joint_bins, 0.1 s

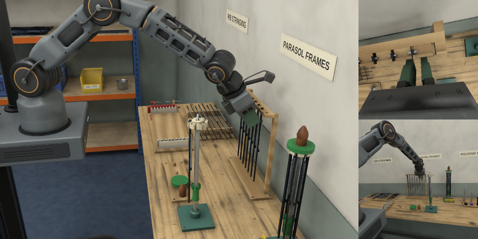R joints 22 43 79 21 29 144, 666 -205 244, 53 -2 -85, -3 -100 1, 14. Torso joints 523. Camera 296 -1070 654, 17 90 -41, 98 -18 0

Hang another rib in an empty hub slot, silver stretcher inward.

128 129 126 127 129 129 37 128
